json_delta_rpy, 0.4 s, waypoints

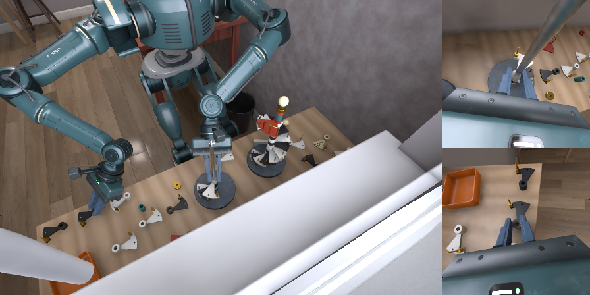R 434 -512 24, 17 -68 -72, -97 -24 -1, 18. L 563 -170 83, 63 -34 -70, -46 -89 1, 18. Base. Camera 833 -307 677, -49 29 -82, 53 85 -1

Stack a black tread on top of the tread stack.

{"right": {"position": {"x": 0.0, "y": 0.0, "z": 0.1}, "rotation": {"roll": 0.0, "pitch": -0.1, "yaw": 0.1}, "grip": 0.00}, "left": {"position": {"x": 0.1, "y": -0.2, "z": -13.3}, "grip": 0.00}, "base": {"forward": -0.2, "left": -0.2, "turn_left": 0.0}}
